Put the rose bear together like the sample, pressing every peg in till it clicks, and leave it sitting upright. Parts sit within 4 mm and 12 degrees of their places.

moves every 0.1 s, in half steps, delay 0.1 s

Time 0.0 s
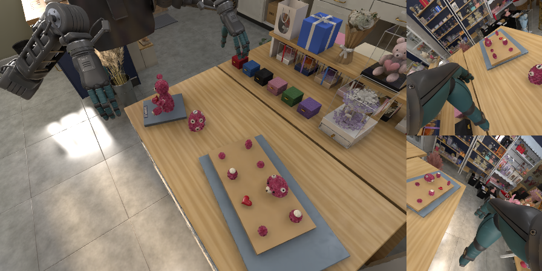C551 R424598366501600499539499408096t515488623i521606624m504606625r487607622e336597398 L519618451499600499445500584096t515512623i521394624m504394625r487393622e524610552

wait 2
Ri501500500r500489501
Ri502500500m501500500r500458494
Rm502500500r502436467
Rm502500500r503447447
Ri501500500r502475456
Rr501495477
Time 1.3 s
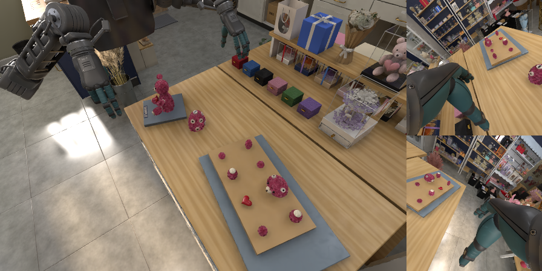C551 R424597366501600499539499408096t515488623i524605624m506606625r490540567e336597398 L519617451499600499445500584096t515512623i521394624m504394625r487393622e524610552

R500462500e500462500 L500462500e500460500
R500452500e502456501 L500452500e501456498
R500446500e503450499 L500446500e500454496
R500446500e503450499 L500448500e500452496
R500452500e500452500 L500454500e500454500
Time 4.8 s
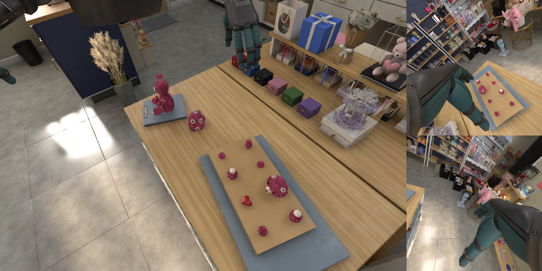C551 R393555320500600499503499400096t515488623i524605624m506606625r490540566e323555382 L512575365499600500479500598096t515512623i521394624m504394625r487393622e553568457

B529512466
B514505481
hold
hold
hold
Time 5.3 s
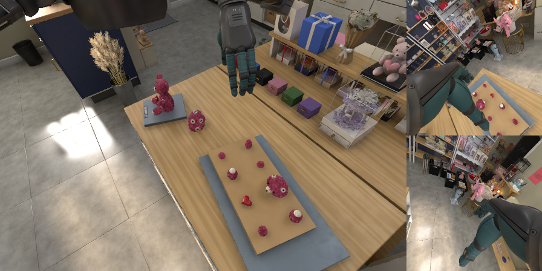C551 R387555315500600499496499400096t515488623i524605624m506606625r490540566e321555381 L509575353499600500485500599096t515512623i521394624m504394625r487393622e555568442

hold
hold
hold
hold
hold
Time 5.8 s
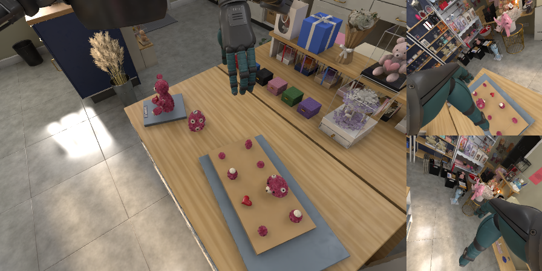C551 R387555315500600499496499400096t515488623i524605624m506606625r490540566e321555381 L509575352499600500485500599096t515512623i521394624m504394625r487393622e555568442

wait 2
R502502501
R506510501503496499500
R518530499505490498500
R530552501511482496500
R545576503515474491500
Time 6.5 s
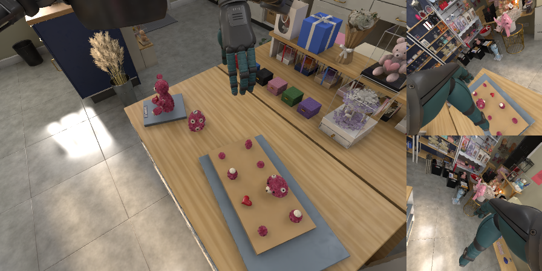C551 R389557315501600500499500400096t515488623i524605624m506606625r490540566e321556381 L509575352499600500485500599096t515512623i521394624m504394625r487393622e555568442

R558596509518468489500
R568614516521464483500
R576628526521462479500
R583636536521460472500
R587640546523460469500e524592529
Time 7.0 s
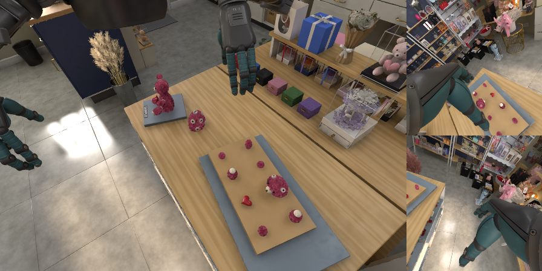C551 R404583319509598518529515405096t515488623i524605624m506606625r490540566e325569382 L509575352499600500485500599096t515512623i521394624m504394625r487393622e555568442

R589640556523464464500
R586636566521470459500
R581630573519476458500
R576620574517482457500
R570608574515488458500
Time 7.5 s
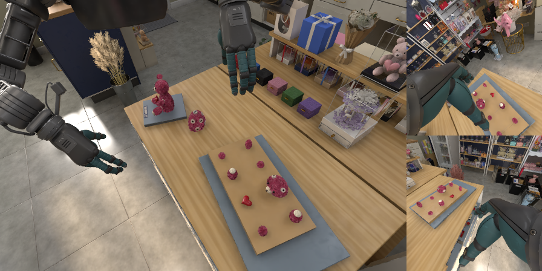C551 R427617334530586542561517422096t515488623i524605624m506606625r490540566e331592392 L509575352499600500485500599096t515512623i521394624m504394625r487393622e555567442

R560598570514496460500
R550586565512500464500
R539574558512504470500
R532562550509508476500
R525552540507508481500
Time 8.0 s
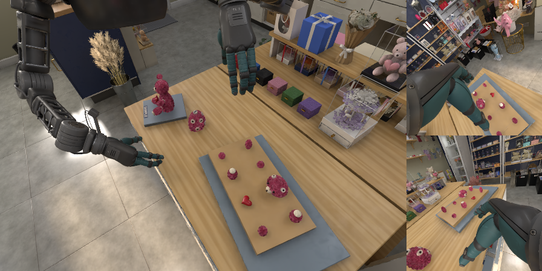C551 R444642353555565553568503426096t515488623i524605624m506606625r490540566e337612411 L509575352499600500485500599096t515512623i521394624m504394625r487393622e555567442

R517538530504506486500
R510524518504504491500
R505510509
hold
R500500500
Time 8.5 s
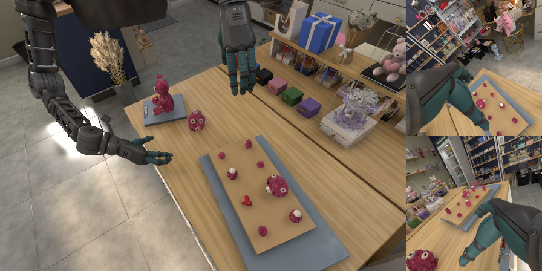C551 R447648359563557553565500424096t515488623i524605624m506606625r490540566e338616416 L509575352499600500485500599096t515512623i521394624m504394625r487393622e555567442

hold
hold
L498494504500510500500t500496501i500505501m500505500r500505500
L497490507500520500500
L491494514500528500500m500505500r500505500
L488504521500534500500t500495501i500502500m500500501
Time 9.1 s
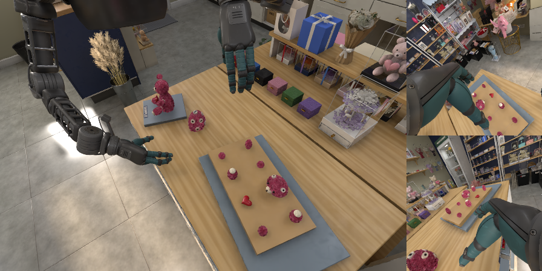C551 R447649359562557553565500424096t515488623i524605624m506606625r490540566e338616416 L509574353499600500492500600096t515509624i521399625m504397625r488397622e556567443

L484514526500538500500t500499500i500501500m500501500
L483520527500540500500
L482526529500540500500t500501500i500499500
L484530530500538500500
L481532531500538500500
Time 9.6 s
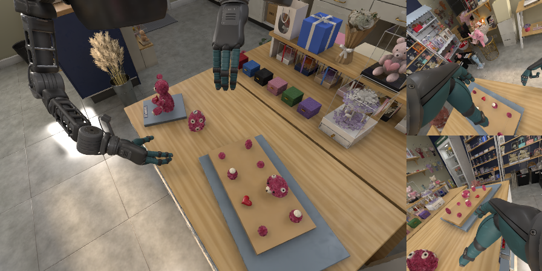C551 R447649359562557553565500424096t515488623i524605624m506606625r490540566e338616416 L505578359499600500524500597092t515507624i521400625m504400625r488399622e559565452

L481534531502538501500
L481536531502540501500
L482538534500538500500
L480538533500538500500
L480540533500538500500
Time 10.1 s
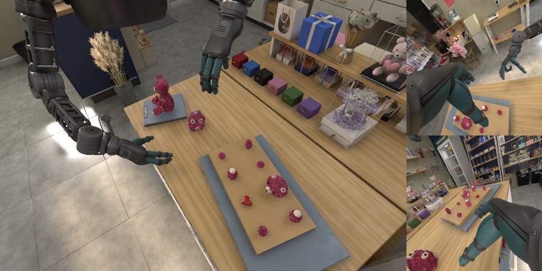C551 R447649359562557553565500424096t515488623i524605624m506606625r490540566e338616416 L500587368500600500558500581093t515507625i521399625m504400625r488399622e561560462

L480542533500540500500
L482542534500538500500
L482542534502538501500
L480544533502538501500
L480546533500540500500
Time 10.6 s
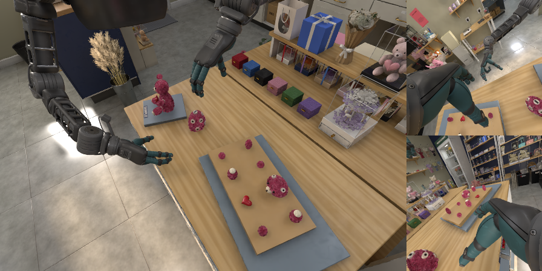C551 R447649359562557553565500424096t515488623i524605624m506606625r490540566e338616416 L495598377499600501582500557093t515507625i521399625m504400625r488399622e562560465

L480546535500540500500
L480546535500538500500
L482546534500538500500
L482546534500538500500
L482548534502538501500
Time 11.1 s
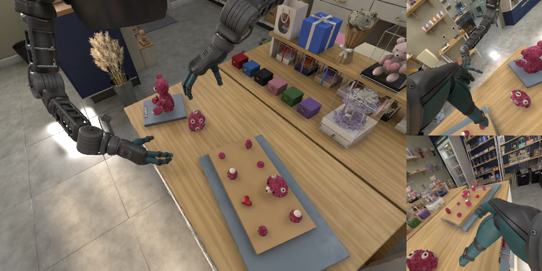C551 R447649359562557553565500424096t515488623i524605624m506606625r490540566e338616416 L490610386499600500597501526093t515507625i521399625m504400625r488399622e560565465

L480550533501538498500
L480550533501540498500
L480550533500540500500
L483550532500538500500
L483552532500538500500
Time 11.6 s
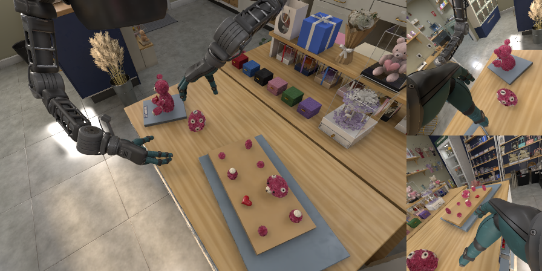C551 R447649359562557553565500424096t515488623i524605624m506606625r490540566e338616416 L485621393500600500600500495093t515507625i521399625m504400625r488399622e558573463

L483552532500538500500
L481554531500538500500
L484554530501538498500
L485556528501538498500
L485556528500538500500
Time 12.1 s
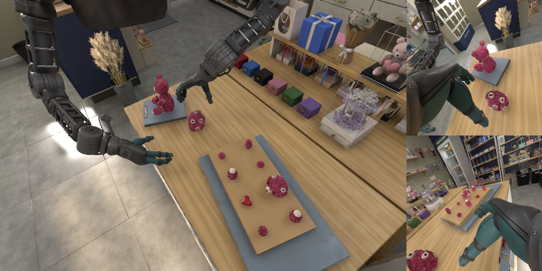C551 R447649359562557553565500424096t515488623i524605624m506606625r490540566e338616416 L481636402500600501591500458093t515507625i521399625m504400625r488399622e553584460

L486560526500538500500
L487560523500538500500
L491552516500532500500
L494540508500522500500
L498522504501512498500
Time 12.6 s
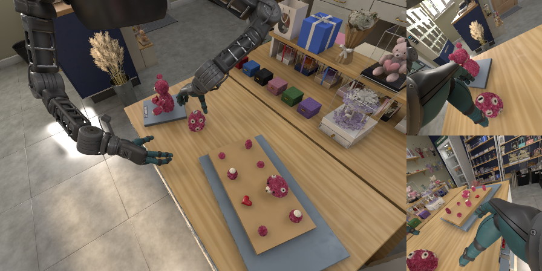C551 R447649359562557553565500424096t515488623i524605624m506606625r490540566e338616416 L477650408500600500575500434093t515507625i521399625m504400625r488399622e548591457

hold
L500500500500500500500
hold
hold
L503514499
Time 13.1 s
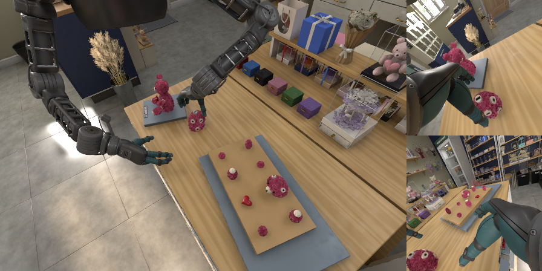C551 R447649359562557553565500424096t515488623i524605624m506606625r490540566e338616416 L477653408500600501571500430093t515507625i521399625m504400625r488399622e547593457

L503528497
L503542499
L503546499
L502548501
L502546501
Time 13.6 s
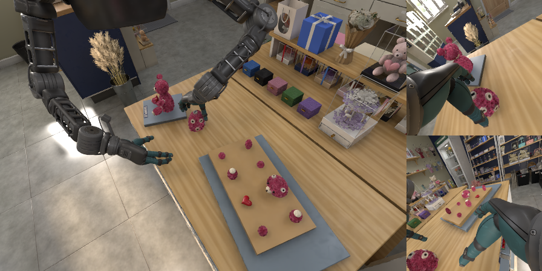C551 R447649359562557553565500424096t515488623i524605624m506606625r490540566e338616416 L478660408500600501571500430093t515507625i521399625m504400625r488399622e545595457

L500540500
L500530500
L500516500498500499500
hold
hold
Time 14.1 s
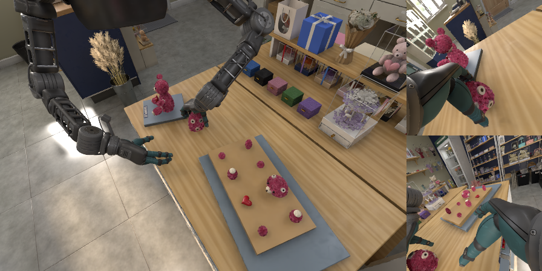C551 R447649359562557553565500424096t515488623i524605624m506606625r490540566e338616416 L478669408500600500571500430093t515507625i521399625m504400625r488399622e543598457

Lt500496500i500505500m500505500r500505500
hold
Lt500496500i500505500m500505500r500505500
Lt500497500i500505500m500505500r500505500
Lt500496500i500505500m500505500r500505500
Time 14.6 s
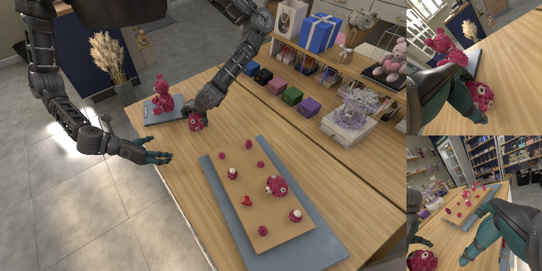C551 R447649359562557553565500424096t515488623i524605624m506606625r490540566e338616416 L478669408501600500571500430082t515502625i521406625m504405625r488405622e543598457

Li500505500m500505500r500505500
Lt500497500i500505500m500505500r500505500
Lt500497500i500505500m500505500r500505500
Lt500497500i500505500m500505500r500505500
Lt500497500i500505500m500505500r500505500
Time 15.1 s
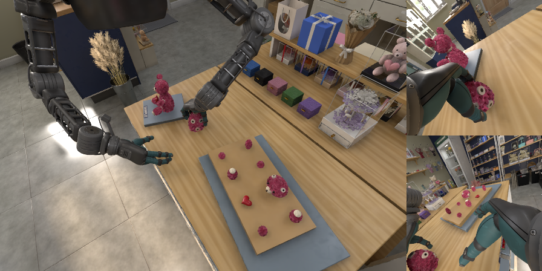C551 R447649359562557553565500424096t515488623i524605624m506606625r490540566e338616416 L478669408501600500571500430069t515497625i521414625m504413625r488413621e543598457

Lt500497500i500505500m500505500r500505500
Lt500497500i500505500m500505500r500505500
Lt500497500i500505500m500505500r500505500
Lt499500500i500501500m500501500r500505500
Lt500490500i500504500m500502500
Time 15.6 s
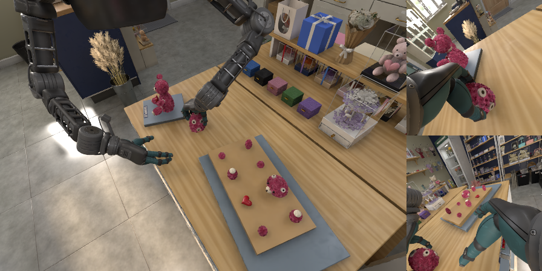C551 R447649359562557553565500424096t515488623i524605624m506606625r490540566e338616416 L478669408501600500571500430062t516496625i521419625m504418626r488420622e543598457

Lt500480499i500508499m500503499
Lt501475498i500512499m500506499
hold
Lt501476497i499515498m500510498r500504500
hold
hold
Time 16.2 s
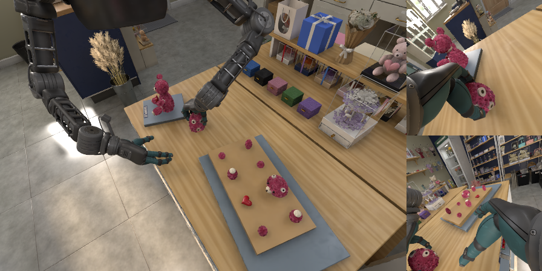C551 R447649359562557553565500424096t515488623i524605624m506606625r490540566e338616416 L478669408501600500571500430059t515493625i521419625m504418625r488422622e543598457

hold
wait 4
L500500500500498500500
L500494496500492500500
L502490492500484500500
L501488487500476500500
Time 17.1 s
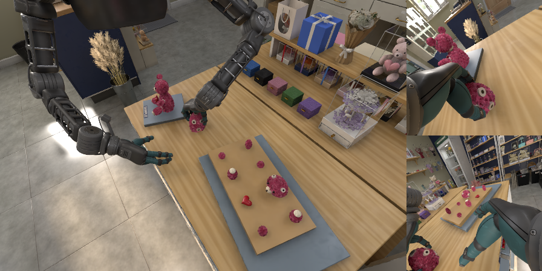C551 R447649359562557553565500424096t515488623i524605624m506606625r490540566e338616416 L478668407501600500575500434059t516493624i520420625m504418625r487423622e544597458

L502490486500468500500
L501494483500462500500
L504498482500460500500
L504500482500462500500
L504500482500462500500
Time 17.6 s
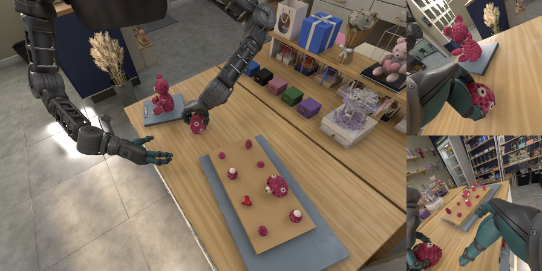C551 R447649359562557553565500424096t515488623i524605624m506606625r490540566e338616416 L479667403501600501592500461059t516493624i520420625m504418625r487423622e546595462

L501500483500462500500
L501500483498462499500
L501500483497462501500
L504498482499462502500
L504500482500462500500
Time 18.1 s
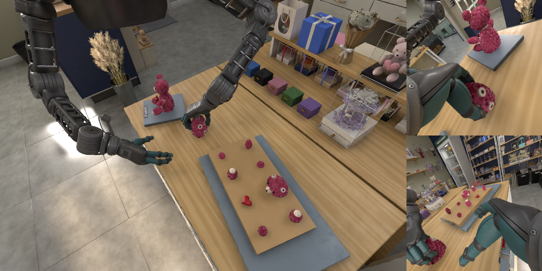C551 R447649359562557553565500424096t515488623i524605624m506606625r490540566e338616416 L479667399500600501600500494059t516493624i520420625m504418625r487423622e548593467

L504500482500462500500
L501500483498464499500
L501500483500464500500
L501498483500462500500
L504498482500462500500
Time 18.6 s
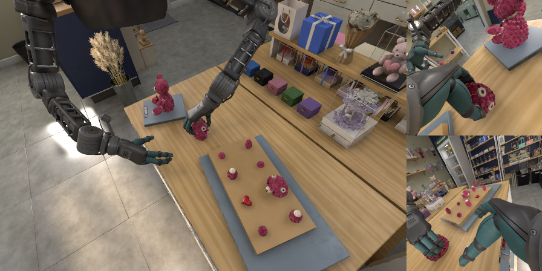C551 R447649359562557553565500424096t515488623i524605624m506606625r490540566e338616416 L480667394501600501596499527059t516493624i520420625m504418625r487423622e548592471

L503500484498462499500
L501502483498462499500
L501504483499462502500
L501506483499464502500
L502508486500470500500t499476497i500514498r500504499
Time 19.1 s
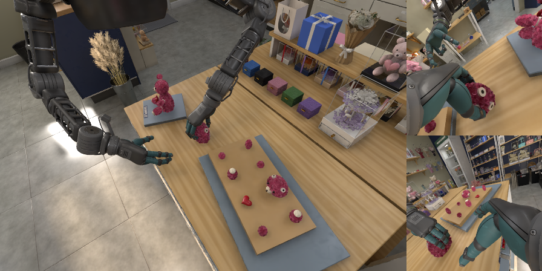C551 R447649359562557553565500424096t515488623i524605624m506606625r490540566e338616416 L481668390500600501582500557059t516493624i520420625m504418625r487423622e547594475

L501510489498478499500
hold
L501504498
hold
hold
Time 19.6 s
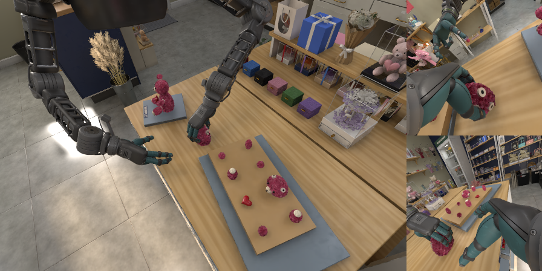C551 R447649359562557553565500424096t515488623i524605624m506606625r490540566e338616416 L481669388500600500576500565059t515494624i521420625m504418625r487424621e545596476

Lt500481499i500510499m501506499r500502500
Lt500494500i500503500m500502500r500501500
Lt500501500i500499500m500499500r500499500
Lt500503500i500497500m500497500r500497500
Lt500504500i500495500m500495500r500495500
Lt500511500i500483500m500486500r500481500
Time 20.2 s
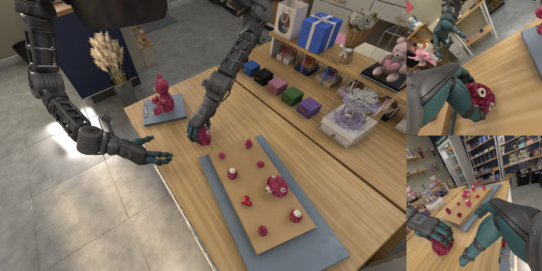C551 R447649359562557553565500424096t515488623i524605624m506606625r490540566e338616416 L481669389500600500576500565066t515497624i521417625m504416625r487421622e545595476

Lt500508500i500486500m500488500
Lt500503500i500491500
hold
hold
L500498500t500499500
L500488500
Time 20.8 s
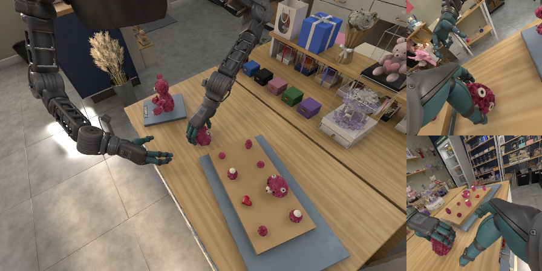C551 R447649359562557553565500424096t515488623i524605624m506606625r490540566e338616416 L481669389500600500576500565084t515503624i521404626m504404625r487404622e545595476

L500478500
L500466500
L500460500
L500454500
L500454500
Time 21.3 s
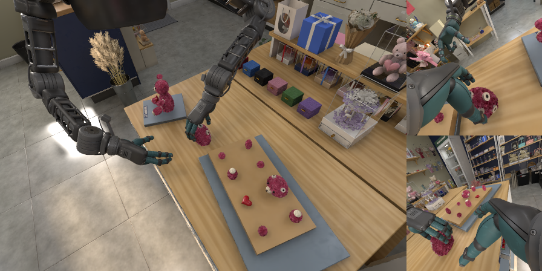C551 R447649359562557553565500424096t515488623i524605624m506606625r490540566e338616416 L481662389500600500576500565084t515502624i521404626m504404625r487404622e547593476

L500462500
L499472502
L498482499
hold
hold
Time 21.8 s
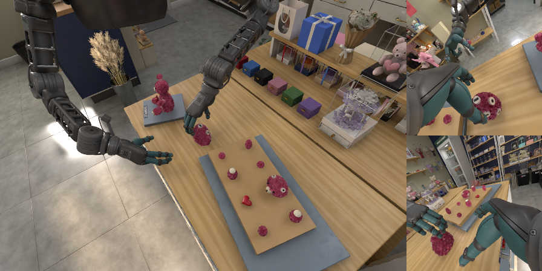C551 R447649359562557553565500424096t515488623i524605624m506606625r490540566e338616416 L481654388500600500576500565084t515502624i521404626m504404625r487404622e550589475

hold
Lm500501500
Lt500502500i498497500m500514498r500508500
Lt500506499i496494499m501540482r501534492
Lt500509499i495492498m502547463r502553469
Lt500508499i496494498m502537457r503545451
Lm502516469r502523454
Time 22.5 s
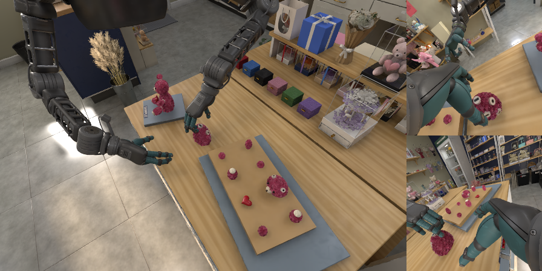C551 R447649359562557553565500424096t515488623i524605624m506606625r490540566e338616416 L481654388500600500576500565072t515510624i517397624m505448600r488448604e550589475

hold
Lm500501494
Lm500500496r500500497
hold
hold
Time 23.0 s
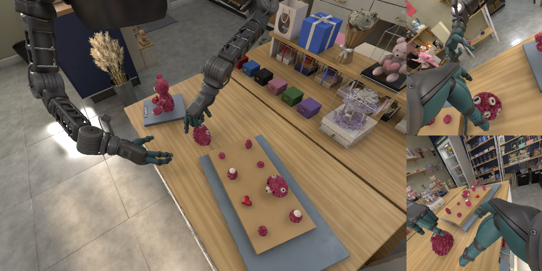C551 R447649359562557553565500424096t515488623i524605624m506606625r490540566e338616416 L481654388500600500576500565072t515512623i515395624m506457576r490460567e550589475

Lm500500499
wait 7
L500490500t500485501i499517500
L501478498500498500500t501484500i500518497
L510468483500494500500t500486499i500516495
L519466463500490500500t500491493i501514483
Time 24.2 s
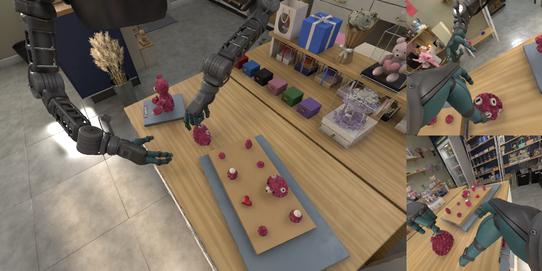C551 R447649359562557553565500424096t515488623i524605624m506606625r490540566e338616416 L481651388500600500575500566049t515498624i515412623m506457574r490460566e551588475

L530474439499486502500t500489486i501511486
L540484424499484502500t501489485i501509490
L544492414499482502500t501490488i501502497
R504502502 L545496411498482499500t500495495i500501500
R515508511 L545502411497484501500
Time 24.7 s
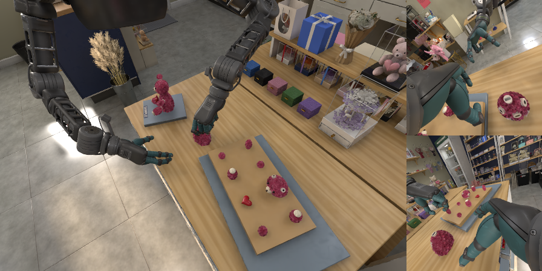C551 R447649359562557553565500424096t515488623i524605624m506606625r490540566e338616416 L490647371499600500566501575027t516483607i516425607m506457574r490460566e549591468

R530518525 L547504412497484501500t500498499i500502499
R546528539 L549508412497484501500t501496499i501504499m500500498r500500498
R558534546498500499500e527512513 L549510412498484499500t500499500i500501500m500499500r500500499
R563536549 L546514413498484499500i500499501m500500501r500500501
R563536551 L545516413498484499500m500500501r500500501
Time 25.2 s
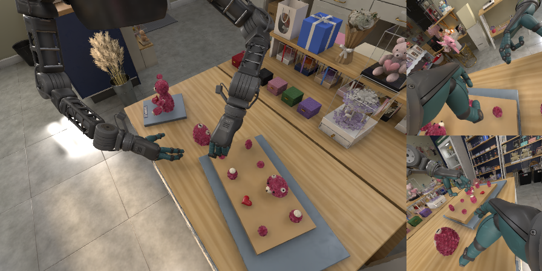C551 R457655367562557553565499424096t515488623i524605624m506606625r490540566e343618418 L502649348499600499555502583023t516479606i517427607m506456574r490460565e543597455

R563536551 L546520413497484501500t500501500
R561536550499498502500 L546522415497484501500
R558534546497498501500 L546528415497482501500
R551532541 L545534417498482499500
R544528538 L540542428498484499500
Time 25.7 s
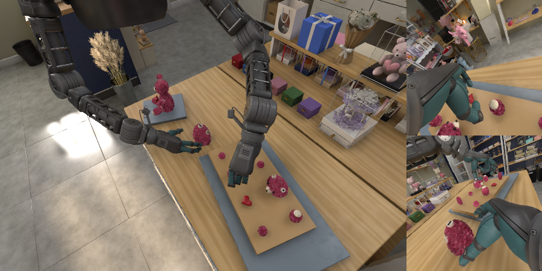C551 R473664379562558553566499425096t515488623i524605624m506606625r490540566e353621422 L513655326498600498543503590025t516481607i517426608m506456574r490460566e534600439

R540526534 L532548440498486499500
R533520528 L520546461498490499500
R525516522 L511536481498492499500
R512510512 L504520495
hold
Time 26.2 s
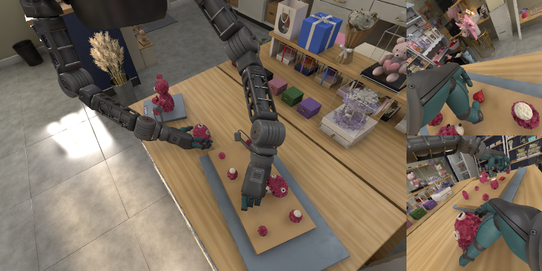C551 R482669386562558553566499424096t515488623i524605624m506606625r490540566e361622426 L519665315498600497534504594025t516481607i517426608m506456574r490460566e525600426

L500502500
hold
Rt500505501i500493501m500495500 L500502500
Ri500492501 L496514498
Ri500493501m500495500 L495526497498502499500
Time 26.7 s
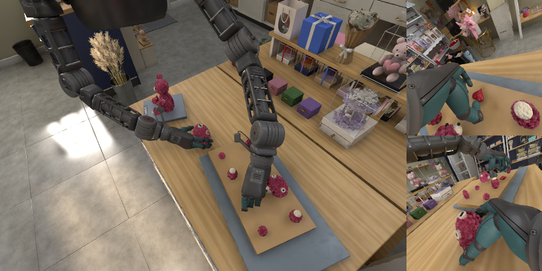C551 R482669386562558553566499424096t515490624i524601625m506604625r490540566e361622426 L519666315499600497534504594025t516481607i517426608m506456574r490460566e525600426

Rt500507500i500495500m500495500 L495532497
Ri500495500m500495500 L500530500
Rt500506500m500495500 L500518500
Rt500506500i500496500m500495500
Rt500504500i501500500m500495500 L500500500
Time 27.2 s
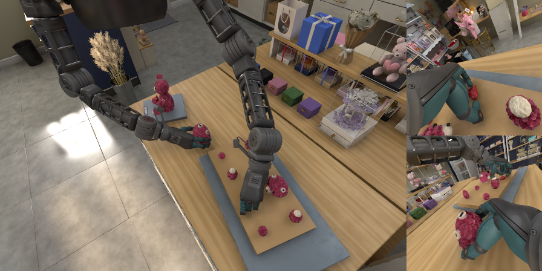C551 R481669386562558553566499424081t515498624i524593625m506596625r490540566e361622426 L518672315499600496535504594025t516481607i517426608m506456574r490460566e522601425

Rt500502500m500495500
Rt500513501i500495501r500500499
Rt501535498i499483500m500485499r500500497
R500504500t503554490i498474499m500475497
R500508500t504557486i498471497m500472495r500500497
Ri497470498m500471495r500500497
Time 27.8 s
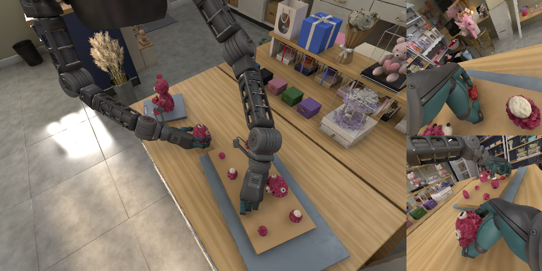C551 R482670386562558553566499424076t516502624i525592626m506594625r490540564e361622426 L518672315499600496535504594025t516481607i517426608m506456574r490460566e522601425

Ri497470497
Rt502556485r500500497
Rr500501497
Lt501496500i501505500
Rr500501497
Li501505500
Lt500497500i500505500
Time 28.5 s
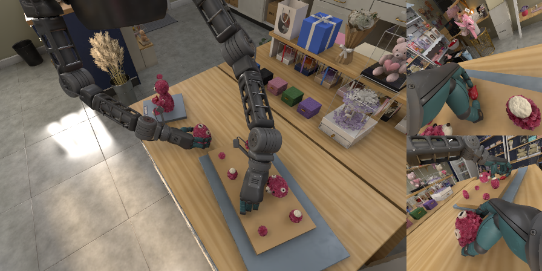C551 R482670386562558553566498425075t517503625i525592626m506594625r490541558e361622426 L518672315499600496535504594020t517478607i517429608m506456574r490460566e522601425

Rr500501499 Lt500497500i500505500
Lt500501500i500501500
Lt500501499i500501499m500500499r500500499
Lm500500497r500500498
Lt500498499i500502499r500500497
